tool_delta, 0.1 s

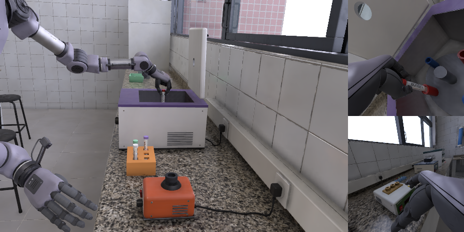R -193 401 581, 76 63 17, 43 -28 -86, 96, tips 15 -12 123, 26 105 124, 5 106 125, -16 106 122, -40 102 103. L -44 335 1537, 6 95 30, -99 9 -11, 9, tips 15 -34 124, 21 -58 126, 5 -59 125, -12 -42 56, -28 -40 51. Base. Camera 1391, 1 29 96, 100 -4 0

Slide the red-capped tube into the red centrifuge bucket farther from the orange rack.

R500500500 L508504520501498500491t501491497i500505498m500504499r500500500l500500500 B500500500
